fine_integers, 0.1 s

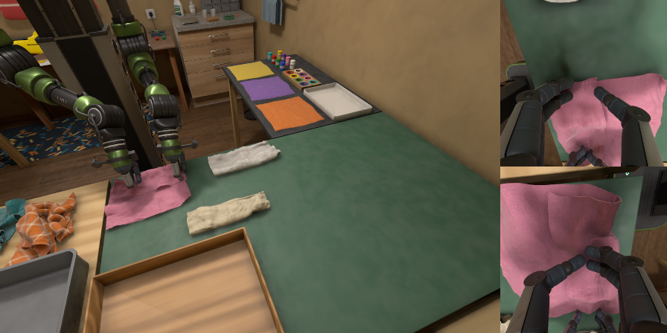R 463 116 29, -4 0 -100, -100 0 4, 0, tips 0 -6 138, 12 10 143, -12 10 142. L 465 271 27, -3 0 -100, 99 -16 -3, 30, tips 0 24 146, 12 -23 147, -12 -23 147. Base. Camera 1090 342 600, -68 21 -70, 33 94 -4
46257,11620,2918,22052,-21993,-363,0,0,-604,13828,1151,1025,14263,-1151,1043,14232,46452,27059,2690,-23771,-20161,357,3007,0,2419,14606,1151,-2293,14667,-1152,-2304,14666,0,0,0

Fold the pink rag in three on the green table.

46644,11398,4245,22326,-21691,-359,389,0,-1004,14228,1151,1070,14395,-1151,1243,14432,46927,27035,4004,-23728,-20124,482,2987,0,2423,14519,1152,-2246,14665,-1151,-2258,14663,-2,-9,-2
